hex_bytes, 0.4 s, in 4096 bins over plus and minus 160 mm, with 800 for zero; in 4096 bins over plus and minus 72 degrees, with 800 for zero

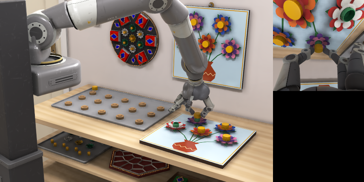R 273 655 1647, 15 91 39, -89 -5 46, 27, tips 0 -26 176, 30 115 165, 0 25 178, -30 111 167. Base. Camera 1527, 0 32 95, 100 -1 0

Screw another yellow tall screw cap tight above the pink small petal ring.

80E7F8827800800800EA7800800800800800800800800800800800800800800800
